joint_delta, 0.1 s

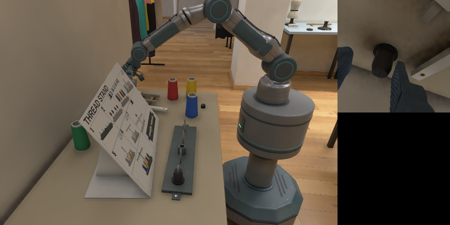R joints -9 45 78 -3 25 4, 804 121 40, 52 6 -85, -13 99 -1, 55. Torso joints 22. Base. Camera 392 1134 558, 13 -85 -51, -99 -14 -2

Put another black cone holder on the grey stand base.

R501519486500493499500 B500500500
